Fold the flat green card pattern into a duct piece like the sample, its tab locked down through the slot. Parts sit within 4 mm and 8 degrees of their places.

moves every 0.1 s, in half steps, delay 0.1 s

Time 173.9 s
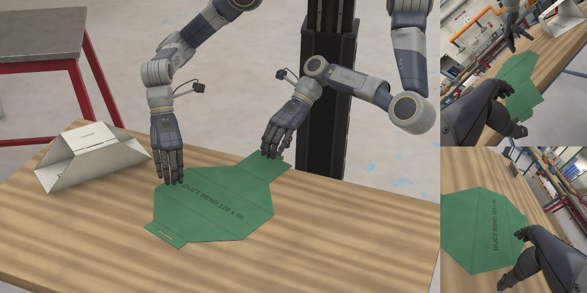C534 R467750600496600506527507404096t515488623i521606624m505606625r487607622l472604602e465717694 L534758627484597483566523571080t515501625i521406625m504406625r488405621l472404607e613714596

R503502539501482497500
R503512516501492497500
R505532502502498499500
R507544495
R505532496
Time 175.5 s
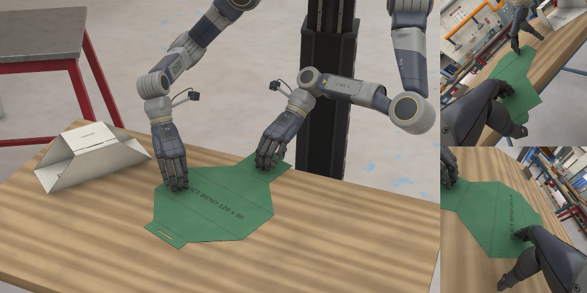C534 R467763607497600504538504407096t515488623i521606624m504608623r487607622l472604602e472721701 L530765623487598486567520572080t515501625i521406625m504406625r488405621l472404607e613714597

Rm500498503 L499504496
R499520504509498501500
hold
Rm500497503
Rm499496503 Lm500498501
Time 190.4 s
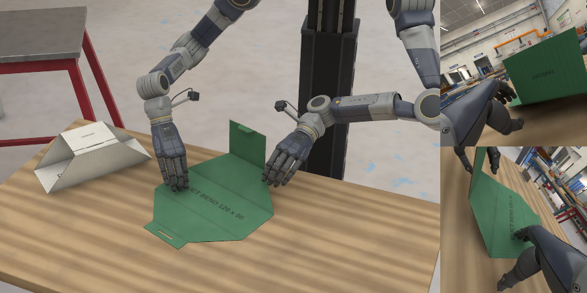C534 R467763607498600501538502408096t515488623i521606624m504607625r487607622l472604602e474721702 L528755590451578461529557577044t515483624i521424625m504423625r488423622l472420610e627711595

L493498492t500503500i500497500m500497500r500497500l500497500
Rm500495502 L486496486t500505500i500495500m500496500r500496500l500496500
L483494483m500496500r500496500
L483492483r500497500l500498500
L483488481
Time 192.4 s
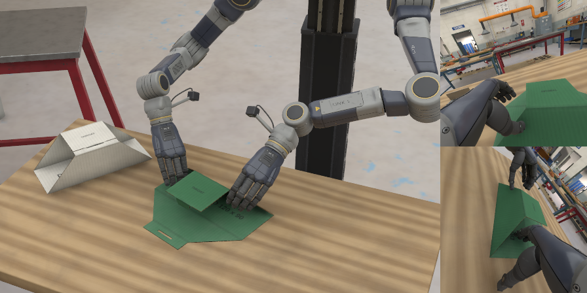C534 R467763607498600501538502408096t515488623i521606624m504607625r487607622l472604602e474721702 L506750565451587489534530589056t515490625i521419625m504418625r488418622l472416610e616697585

L494508494
hold
hold
hold
L512494511496500501500t500497499i500501500r500503500l500502500
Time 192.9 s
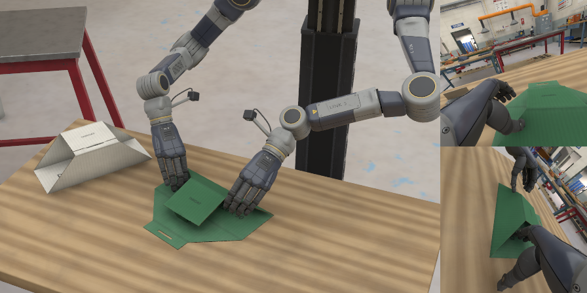C534 R467763607498600501538502408096t515488623i521606624m504607625r487607622l472604602e474721702 L505752564451587490533529590053t516486625i521419625m504418625r488418622l472416610e614696585

L527488522492500503500t500493499i500504500m500502500r500505500l500505500
L531488527491500503500t499489499i500507500m500504500
L529492528491500503500t499490499i500506500r500505500l500505499
L525496527492502503500i500504500m500503500r500504500l500504500e525508504
L522502526496504499500t499500500i500501500m500501500
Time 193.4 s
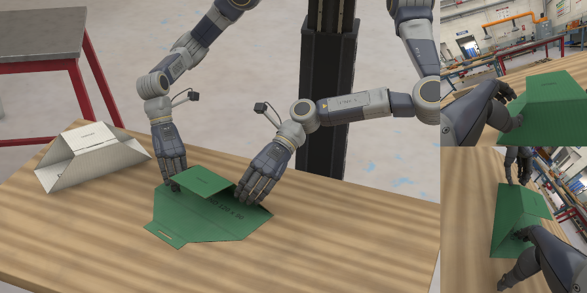C534 R467763607498600501538502408096t515488623i521606624m504607625r487607622l472604602e474721702 L511749570449585484533536587037t516476624i521425625m504422625r488424622l472423609e621700586

L519508525493514492500t499499500i500503500m500504500r500505500l500505500
L518514526491522486500t500498500i500503500r500505500
L513516525488526485500t500497500i500503500m500504500r500504500
L511516524488530485500t500497500i500503500m500503500r500503500l500503500e508468487
Rm500495503 L510514517493530486500t500496499i500503499m500503499r500502500e507458483
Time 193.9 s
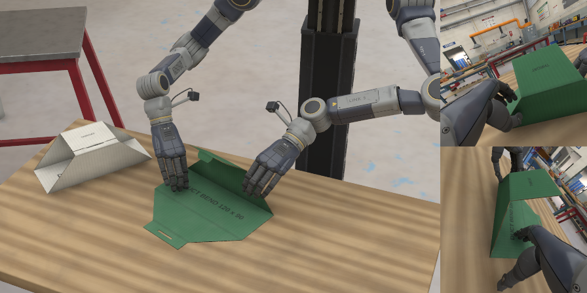C534 R467763607498600501538502408096t515488623i521606624m504607625r487607622l472604602e474722702 L516752577454588485551539577030t516473623i521429625m504426625r488430622l472428609e626697585

L508512512499528485500t500494499i500504499m500503499r500503500l500503500
L505510509503524484500t500494499i500504500m500503500
L503508508505520483500t499503502i500500501r500503500l501504500
L501504504505514490500t499502502i500502501m500509501r500505500l501505500
L501502502502506495500t499500501i500503500m500504500
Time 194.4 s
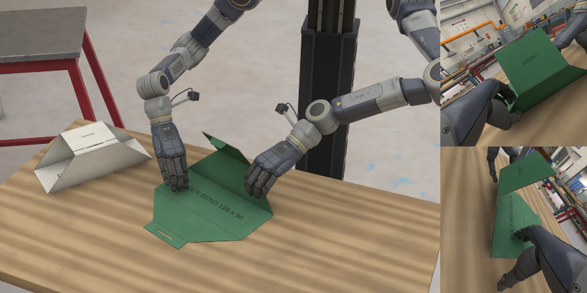C534 R467763607498600501538502408096t515488623i521606624m504607625r487607622l472604602e474721703 L519755580465593495572531563023t515470624i521433625m504431625r488434622l472433609e625684581

L500500500501502497500t500497500i500505500m500505500r500503500
Lt500499500i500501500m500501500
L500500500t501495499i500502500m500502500
Lt500498500i500503500m500503500r500503500l500503500
Lt500496500i500504500m500505500r500505500l500505500
Li500505500m500505500r500505500l500505500
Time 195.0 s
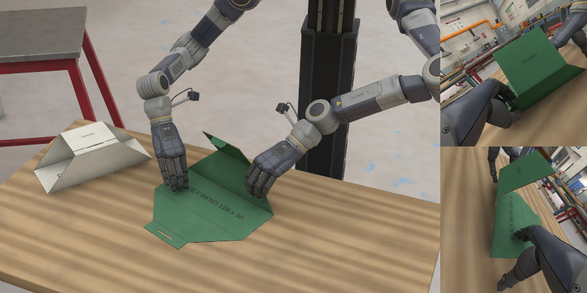C534 R467763607498600501538502408096t515488623i521606624m504607625r487607622l472604602e474721703 L519755580466594496573529562013t515466624i521438625m504438625r488439622l473437609e624681580

Rm499495502 Lt500497500i500505500m500505500r500505500l500505500
Lt500496500i500505500m500505500r500505500l500505500
Li500505500m500505500r500505500l500505500
Lt500501500i500505500m500505500
Lt500498499i500501499m500500499r500503500l500503500
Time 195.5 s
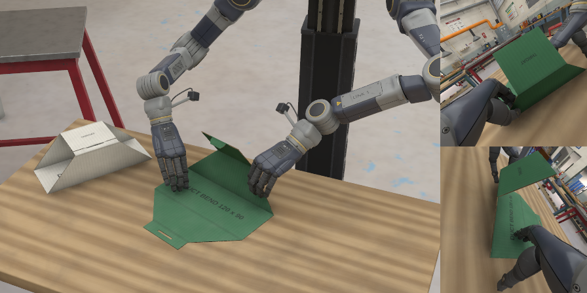C534 R467763607498600501538502408096t515488623i521606624m504606625r487607622l472604602e474721702 L519755580466594496573529562002t515462624i521445626m504446625r488447622l473445609e624682580

Lt501492497i500503498m500500499
Lt501485495i499504498m500501499
Lt501485495i499506498m500502499l500501500
Rm500495503 Li499508497m500503499r500503499
Lr501504498l500501500
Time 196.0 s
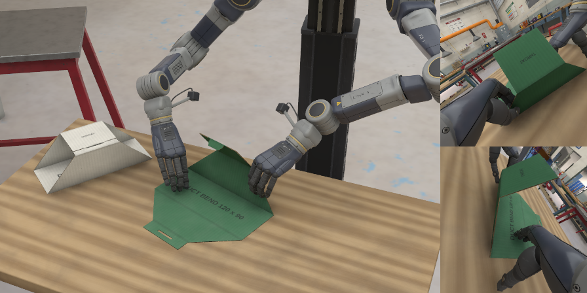C534 R467763607498600501538502408096t515488623i521606624m504606625r487607622l472604602e474721702 L519755580466594496573529562000t515459623i521446625m504447625r487449622l472448609e624682580

Li500509497
hold
Lr500503499
Rm500495502
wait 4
L501500502
hold
hold
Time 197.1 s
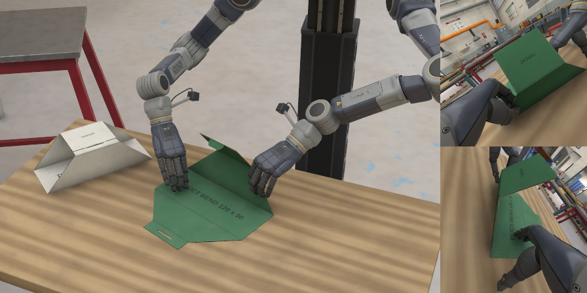C534 R467763606498600501538502408096t515488623i521606624m504606625r487607622l472604602e474721702 L519755580466594496573529562000t515460624i521447625m504448625r487450622l472449609e624682580

hold
R500498506t500503501i500498501m500498501r500498500l500499501
R501476502t500511503i500494502m500496501r500496500l500497502
R501458496t500525504i500487503m500492500r500496500e462476484
R501448491t501531504i499484504m500490500r500495500l500496502e462474484
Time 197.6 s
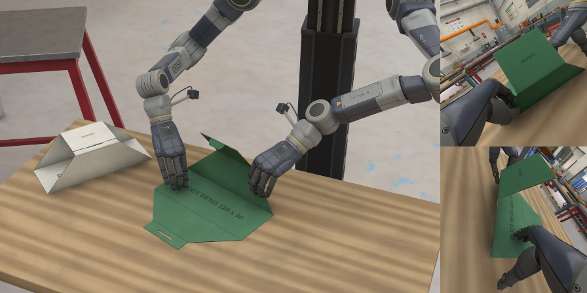C534 R467761607497600504538505408096t515491624i521604625m504604626r488604622l472603603e472720702 L519755580466594496573529562000t515460624i521447625m504448625r487450622l472449609e624682580

R501444485503502501500t500495498i500501499m500500499r500497500l500498501e463474475
R496446476503506501500t500490499i500504499m500501500r500494500l500496502
R490450467504508501500t500503499i500497500m500498500r500496500
R485452459504510501500t500496498i500499499m500496500r500495500l500499501 Lm500503498r501504498
R483456453505512502500t500494498m500496500r500496500l501497501
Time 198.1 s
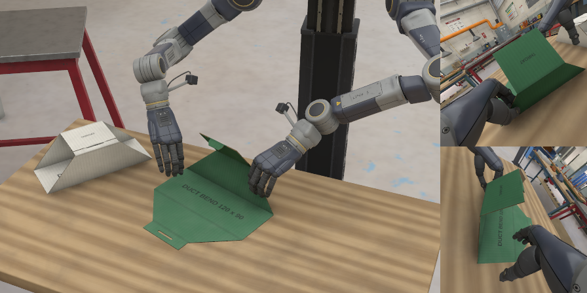C534 R465747601497600508535508407078t515504627i521595627m504599626r488597622l472598606e462713694 L519755580466594496573529562000t515460624i521447625m504448625r487451622l472449609e624682580

R484462450505514502500t500492498i500499499m500496500r500495500l501496502
R486472448505516502500t500500499i500498499m500496500r500495500l500496502
R486482443505518502500t500506500i500497500m500496500r500495500l500495501e477470440
R492496435505522502500t500503500i500497500m500496500r500495500e483472434
R497508427504526505500t500504500i500496500m500495500r500495500l500495500e491478427
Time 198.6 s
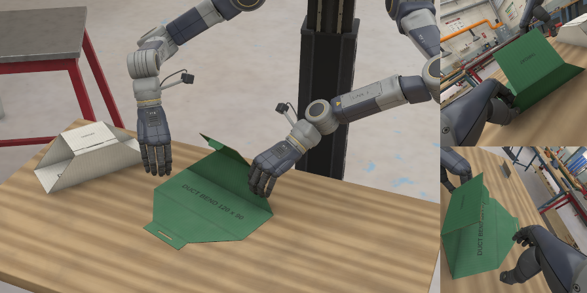C534 R460738587497599514521514403074t515503625i521592625m504592626r488589622l473590609e453705679 L519755580466594496573529562000t516460624i521447625m504448624r487451622l472449609e624682580

R503520418505530507500m500495500r500496500l499499499
R507526413505536507500t500507500i500493500m500495500r500495500l499501499
R511530411506538506500t500503500i500496500m500495500r500496500l499503498
R513534412506536506500t500507500i500496500m500495500r500495500l499499498 Lt500488496r501503499
R514538414506536506500t500503500i500496500m500495500l499498498e535478402
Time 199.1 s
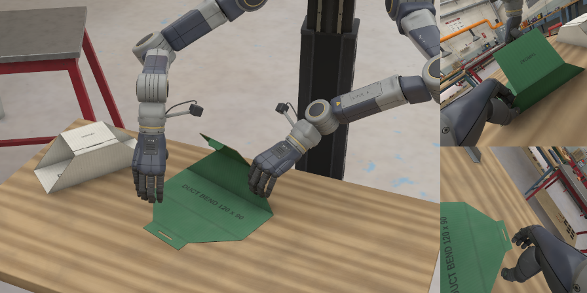C534 R461744564498598521491521403060t515509625i521584626m504584626r488582622l474582611e454700656 L519755580466594496573529562000t516460624i521447625m504448624r487451622l472449609e624682580

R514540421506536506500t500503500i500495500m500494500r500497500l499508498 L503500501498500501500
R510538439508528504500t500504500i500495500r500498500 L504502505495500504500
R507538459509518501500 L506504506490500508500
R504534482508510499500t500507499i500496499m500497499l501500500 L510508511484500514500e537566527
R505530496508502497500t501516497i500491498m500495498 L514510514476500521500e550590546
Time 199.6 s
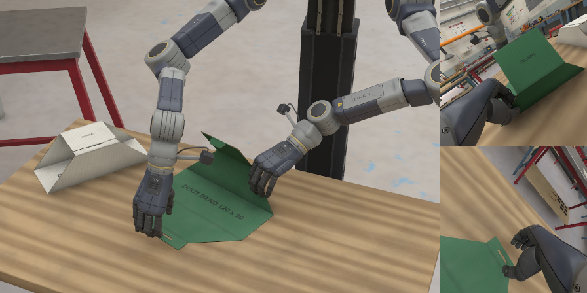C534 R464754545502596529464528411048t515515625i521578626m504577626r488578622l472590609e466695633 L519755581463593493573534560000t516460624i521447625m504448624r488451622l472449609e627686581

R504524505508500497500t499500500i501500500m500501500l500492501 L514512514475500524500e552596558
R506520506506500498500t499495501 L511512513478500523500e544584559
R511512513i500504501m500503501l499495500 L508508510486500515500e526554542
R516504520t500497500 L505504507492500507500
R519500523l500498499 L501502504
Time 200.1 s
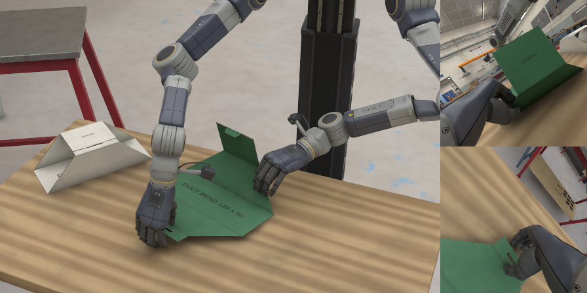C534 R465760546505594535464534413044t515517625i521576625m504577625r488578622l472582610e469696629 L521757583447581476564557552000t515460624i521447625m504448624r488451622l472449609e638706594

R521500524
R517500519l500498500 L500500500502500499500
R508500512l500499500 L500500500503500497500
R506500506498500501500 L497498497506500494500
R506500504494498502500 L494496494511500490500
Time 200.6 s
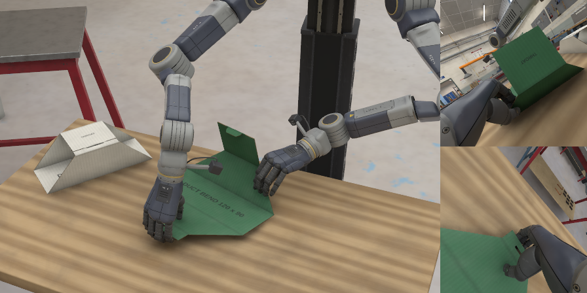C534 R469761550504594534463534413046t515517624i520579625m504577625r488578622l472580609e467699634 L521757583447581476564557551000t515460624i521447625m504448624r488451622l472449609e638706594

R504502505489498504500i501497500 L493496492516500486500
R505504507483500506500i501496500 L490496491519500483500
R505506509480500509500i501495500 L490494489522500479500
R505508509476498511500e487522541 L487492488524498479500
R507508508472498512500i501494500 L491494493516498486500
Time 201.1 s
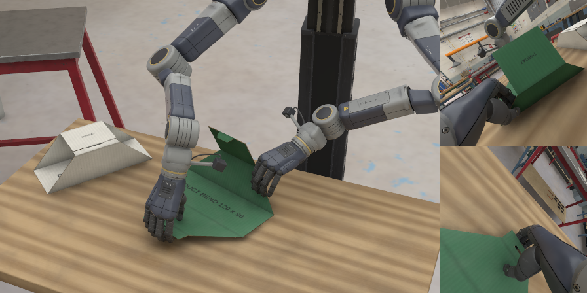C534 R469761551499597523461521410047t515517624i521579625m504577625r488578622l472579609e464703641 L520756582459591489571539558000t515460624i521447625m504449624r488451622l472449609e631692584

R508508510471498513500
R507504508479498507500 L501500502
hold
Rt501500501
R503502501498500501500t502500501i499497500
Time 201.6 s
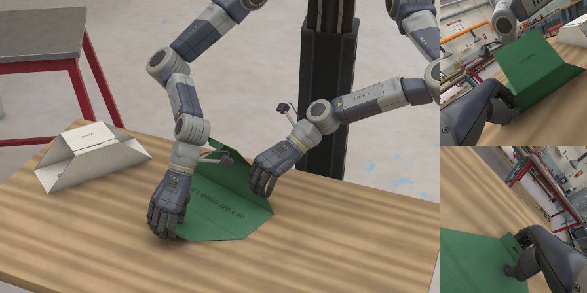C534 R470763551492600504462501408044t514517624i522576626m504577625r488578622l472579609e463709650 L519755581465594495573530561000t515460624i521447625m504449624r488451622l472449609e626684580

hold
Ri499498499
Lt500491497i499505498m500502500
Rt503500500i500499499 Lt500497499i500502499m500501500r500501500
Lt500501500i500499500m500499500r500499500l500499500
Lt500502500i500498500m500498499r500498500l500497500
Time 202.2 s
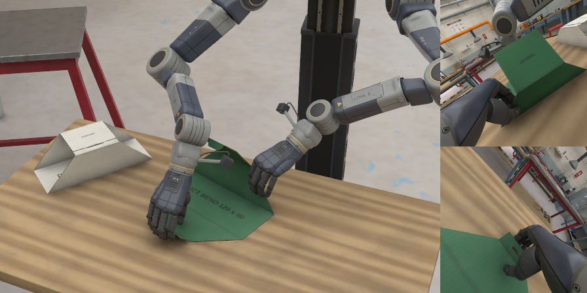C534 R470763551492600504462501408044t514517625i521575625m504577625r488578622l472579609e463709650 L519755581465594495573530561000t515461624i521447625m504448624r488451622l472449609e626684580

Ri500500501 Lt500502500i500498500m500497500r500497500l500497500
Li500498500
Rt503500499 Lt500503500i500496500m500496500r500496500l500497500
Lt500505500i500495500m500495501r500492499l500493500
Lt500505500m500495501r500492500
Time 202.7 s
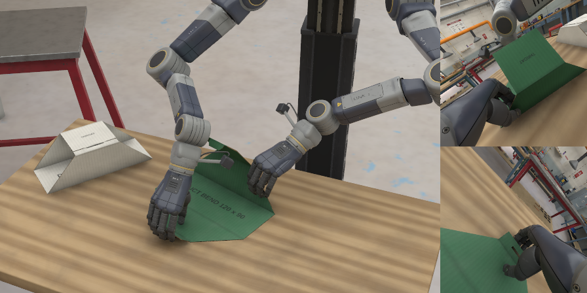C534 R470763551492600504462501408046t515516625i521578626m504577625r488578622l472579609e463709650 L519755581465594495573530561005t515464624i521444625m504445624r488447622l472446609e626684580

Ri500498499 Lt500503500i500497500r500494500l500493500
Rt500501500 Lt500503500i500496500m500495500r500494500l500493500
Li500496500m500496500
Rt499501501 Lt500501500
Rt499502501
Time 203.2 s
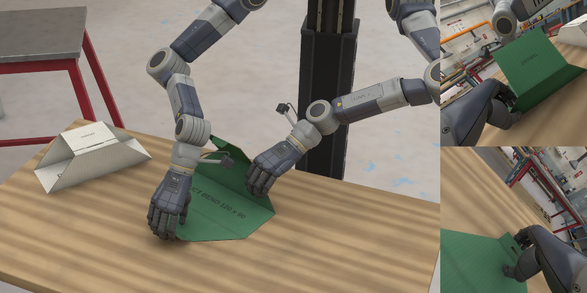C534 R470763551492600504462500408046t517516624i521576625m504577625r488578622l472579609e463709650 L519755581465594495573530561018t515470624i521437625m504437625r488437621l472434609e626684580

Lt500503500i500497500m500496500r500497500l500497500
Rt498502500
Ri500499500 L504496501t500504500i500496500m500496500r500496500l500496500
L516488492t500504500i500496500m500496500r500496500l500496500
Rt498502500 L530478483501500497500t500504500i500496500m500496500r500496500l500496500
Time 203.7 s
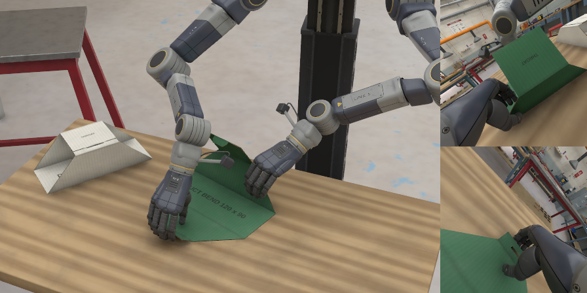C534 R470763551492600504461501408045t516516625i521576625m504577625r488578622l472579609e463709650 L519755581465594495573530561025t515473624i521433625m504433625r488433621l472431609e626684580

L539470478505500496500t500505500i500495500m500495500r500495500l500495500e526438491
L540468475506502494500
L532472478507502489500t500505500i500495500m500495500r500495500l500495500
Ri500500501 L522480484509502484500t500504500
L511488490515502476500t500505500i500496500m500496500r500496500l500496500
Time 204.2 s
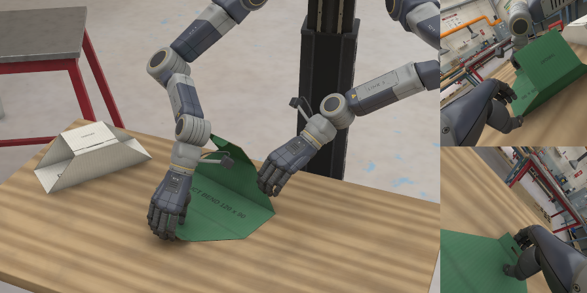C534 R470763551492600504461501408045t515517625i521577625m504577625r488578622l472579609e463709650 L528748575470595499575524562038t515480624i521426625m504426625r488426622l472424609e631668579

Rt498501499 L504490492515502471500t500504500i500497500m500497500r500497500l500497500
Ri500498500 L501492496512502474500t500504500i500497500m500497500r500496500l500496500
Rt499501499 L501492496508502480500e413416531
Ri500498499 L503494497507502483500e432444529
L503494497507502485500t500501500i500498500m500499500e442458527
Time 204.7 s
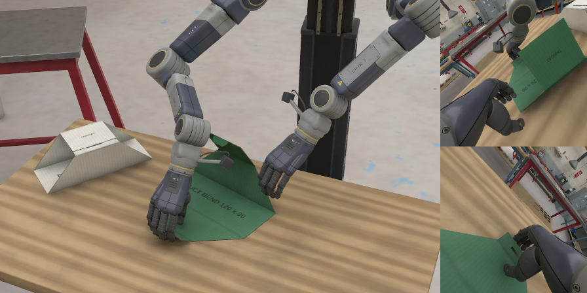C534 R470763551492600504461500408045t514517624i521577626m504577625r488578622l472579609e463709650 L530746573492599511579500562049t515486624i521421625m504421625r488420622l472418609e609639582

L501494496505500485500t500503500i500497500m500497500r500498500l500498500e455472522
L499494498503502484500e471488513
Rt501500501 L501498502505506483500e498512494
L501498504507508485500t500503500i500497500m500497500r500496500l501497500
L501496504504516486500e536542475
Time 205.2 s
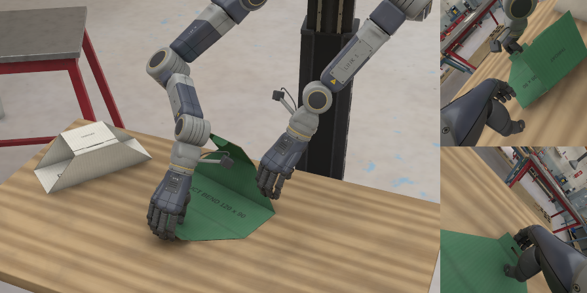C534 R470763551492600504461500408045t514517624i521576625m504577625r488578622l472579609e463709650 L530745571507599515579485559055t515488624i521418625m504418625r488418621l472416609e600633586

L497494503499526490500t500504500i500496500m500496500r500496500l500496500
L494494500497532492500e530552477
L489494500496536495500t500504500i500496500m500496500r500497500l500497499
Rt501501500 L490496497497536497500
L489496500497536499500t500504500i500496500m500496500r500496500l500497499
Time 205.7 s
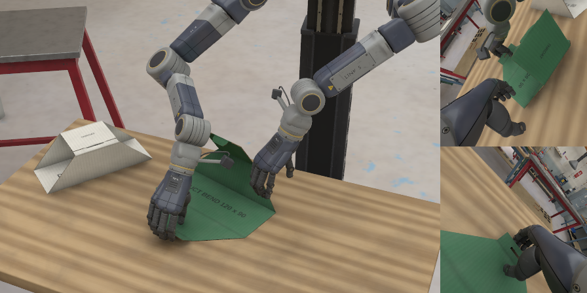C534 R470763551492600504462500408045t514517625i521576625m504577625r488578622l472579609e463709651 L529744571520597512589477538065t515493624i521413625m504413625r488413622l472411609e608644581

L490496501497534499500i500497500r500496500l500495498
Rt501501500 L492498503497530499500t500504500i500496500m500496500r500496500l499494498
L495502504498522501500t500504500i500496500m501496500r500496500l500495498
Rt502501500 L498508505499512503500t500504500i500496500m501496500r500496500
L500514506498508505500t501505500i500495500m500495500r500495500l500496498
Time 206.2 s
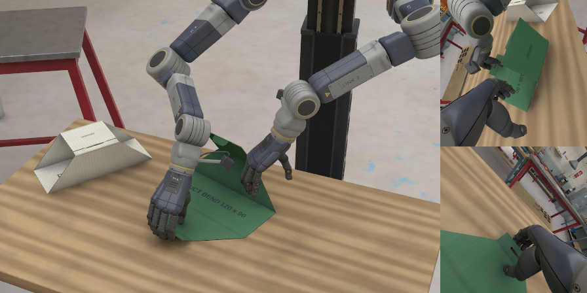C534 R470763551492600504462500408045t515517625i521576625m504577625r488578622l472579609e463709651 L526744571523597503596476512076t514498624i521407625m504407625r488407622l472406608e609652579

L502518506499506509500t501504500r500496500l500496498
L505524507500506511500t500505500i500495500m500495500r500495500l499495498
Ri500500501 L506528506500504511500t500504500m500496500r500496500l499495497
L505532509500504511500t500505500i500495500m500495500r500495500l499494497
Ri500499500 L507534508498502511500t500504499m500496500r500496500e512526498
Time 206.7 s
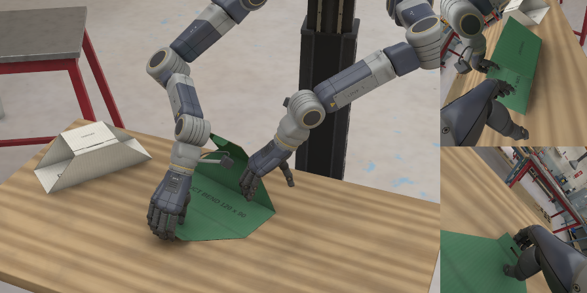C534 R470763551492600504462500408045t515517625i521577626m504577625r488578622l472579609e463709651 L526749572516599502599484506091t515506624i521400625m504400625r488400622l472402606e612658578

Rt501501499 L508534510498502511500t500505499i500496499m500495500r500495500l500494497e516526498
L507530508500500511500m500496500l500496498e517532500
L506518504501500508500e508520499
L503506503e500506500
Ri500499499 Le500504500
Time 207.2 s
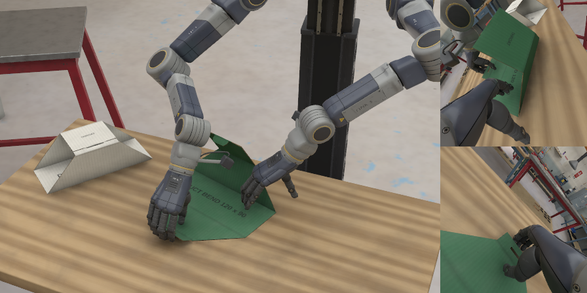C534 R470763551492600504462500408045t515517624i521577626m504577625r488578622l472579609e463709651 L527758573507600501600493505096t515512623i522395624m504394625r487393622l472396602e616665577

hold
Rt501500501
hold
Rt500500501
hold
hold
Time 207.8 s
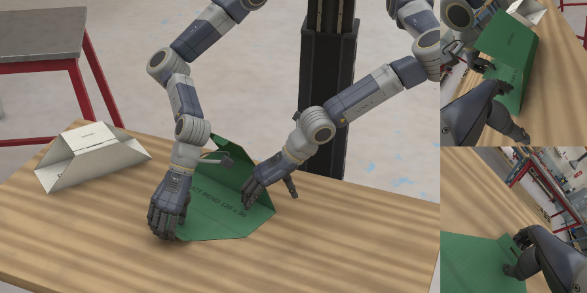C534 R470763551492600504462500408045t516517625i521577625m504577625r488578622l472579609e463709651 L527758573506600501600494505096t515512623i522395624m504394625r487393622l472396602e616665577

Ri500499501
hold
hold
Rt499500500
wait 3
L506512511498498501500
Rt499500499i500499499 L510526517498496501500
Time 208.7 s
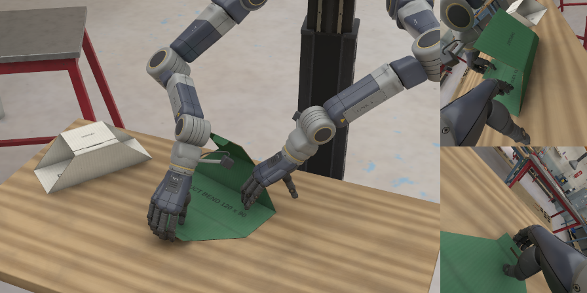C534 R470763551492600504461500408045t516517625i521577626m504577625r488578622l472579609e463709651 L527758573506600501600494505096t515512623i522395624m504394625r487393622l472396602e616665577

L512528515
Ri500499499 L510526509
L508522504
Ri500499500 L511526502501500497500
L511524502
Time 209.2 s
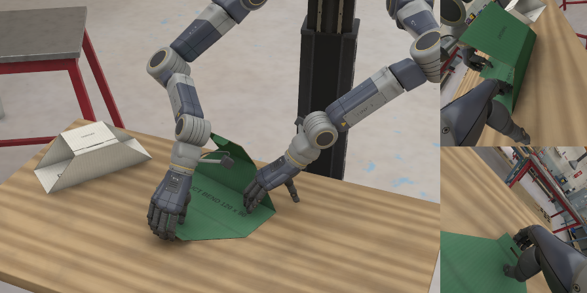C534 R470763552492600504461500408045t515517624i521577625m504577625r488578622l472579609e463709651 L528763576504600500600496507096t515512623i522395624m504394624r487393622l472396602e616666577

Rt500500501 Lm500500502
R499500498
Lm499501503
L508520504
Lm499502504
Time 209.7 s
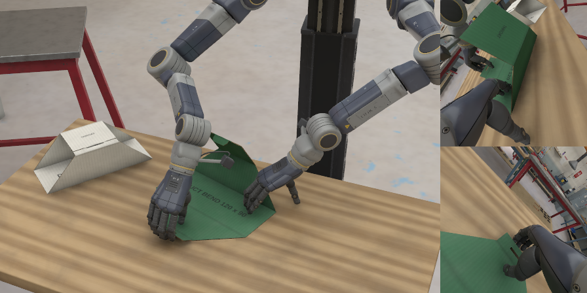C534 R470763551492600504461500408045t515517625i521577625m504577625r488578622l472579609e463709650 L529763575501600500600499507096t515512623i522394624m505393624r487393622l472396602e618667577

hold
Rt501500500 Lm498502503
Ri500498501
hold
hold
Lm498502502
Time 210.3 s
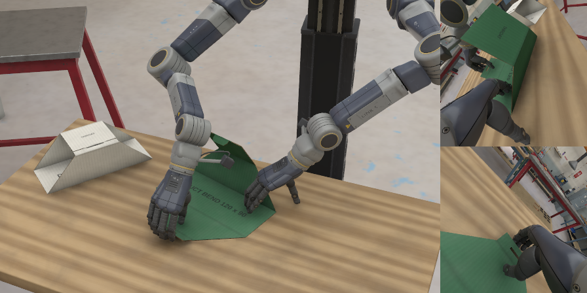C534 R470763551492600504461500408045t515517625i521577626m504577625r488578622l472579609e463709650 L529763576501600499600500506096t515512623i522394624m504393625r487393622l472396602e618667577

hold
Rt501500499i500499499
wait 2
Rt500500501
hold
R503500501502498499500
R508500504504496499500t499500500
R511500507502496499500
R511498507 Lm498502502
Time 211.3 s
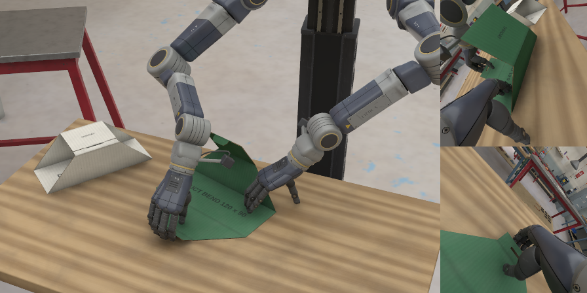C534 R470763552492600505463502407045t515517625i521578625m504577625r488578622l472579609e463708650 L529763576501600499600500506096t515512623i522394624m504393625r487393622l472396602e618667577

R509498507494498502500i501497500
R506500506489498504500i501496500
R508496506491498503500t500499500m500501500r500501500l500501500
R509492507
R509490507502500499500t500497500i500498500m500502500r500502500l500503500 Lm498502502
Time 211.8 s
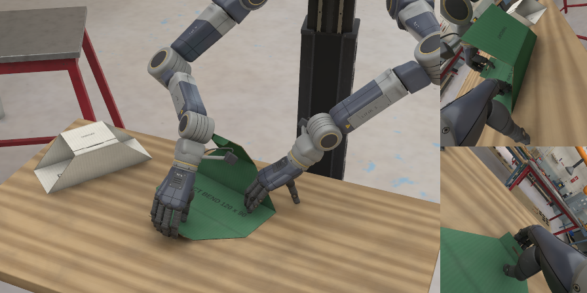C534 R472762553490599499464496407046t515517625i521579625m504577625r488578622l472579609e463711654 L529763576501600499600499506096t515512623i522394624m504394625r487393622l472396602e618667577

R510488509508500497500m500502500
R513486512513498495500t500496500i500501500m500504500r500504500l500504500
R514488514519498493500r500503500
R515490514519500493500i501499500
R516494515515500495500e495484485
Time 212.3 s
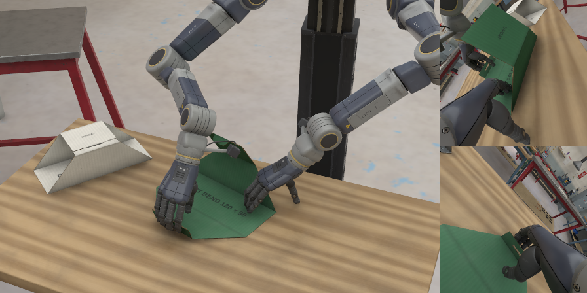C534 R474759556493599508464505407055t515513625i521583625m504581625r488582622l472584609e462708652 L529763576501600499600499506096t515512623i522394624m504394625r487393622l472396602e618667577

R517500517513498495500
R517506517511498494500i501495500
R515510514511500494500i501494500
R512512511513500495500i500493500
R512514509511498496500i500492500
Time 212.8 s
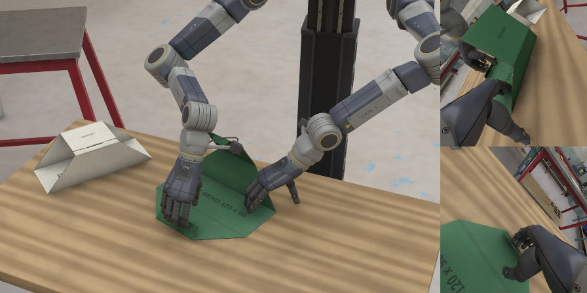C534 R478758561498598519464517408057t515512625i521585626m504582625r488582622l472585609e462706649 L529763576501600499600499506096t515512623i522394624m504394625r487393622l472396602e618667577

R506514506509498497500i500492500
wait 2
Ri500497499
Ri500498499
hold
Ri501500500
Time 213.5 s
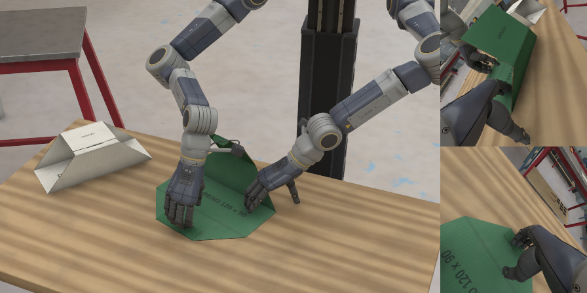C534 R480760562500597525465523409054t515512625i521579625m504582625r488582622l472585609e463706647 L529763576501600499600499506096t515512623i522394624m504393625r487393622l472396602e618667577

hold
Ri501501501
Lm498503501
Ri500501501
Ri500502501
hold
Ri500503500 Lm498504503
Ri500504500
R497498499
R494488496m500499500l500499500
R490486489i501503500 Lm499504503
R486490486498502501500t500502500i500499500m500497500r500498500l500497500
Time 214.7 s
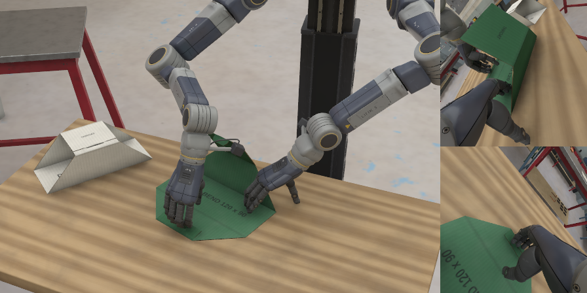C534 R479759562500597525466524409055t515512625i521582626m504582625r488582622l472584609e462705647 L529763576501600500600499506096t515512623i522394624m504393625r487393622l472396602e618668577

R485496482494502502500t501507500i500496500m500498500r500497500
R482500479489500504500t501511499i500494500m500498500r500495500l500496500
R481500481486502503500t501507499m500498499r500494500l500495500
R480502486485506499500t500506499i500495499m500496499
R478502491483512493500t500506499i500494499m500495499
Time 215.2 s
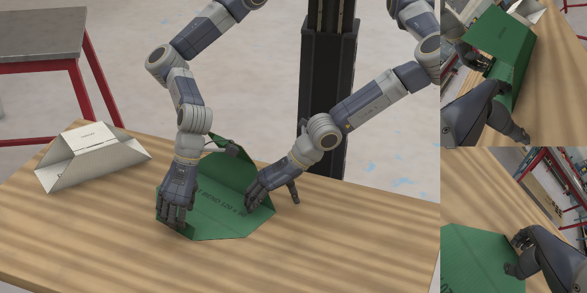C534 R475758557498598519464517408042t516521624i521577626m504579625r488577622l472579609e462705647 L529763576501600500600500506096t515512623i522394624m504394625r487393622l472396602e618667577

R473504497480516490500t499498501i500499500m500499501r500498500l501498500e495518534
R475506501478520485500t500498501m500501501r500498500l501498500
R476506504477522483500t500510498i500495499m500497499r500497500l500497500
R477506506477524483500t500501500i500496500m500495500
R477508508475524483500t501510498i500495499m500496499r500497500l500497500 Lm498503502
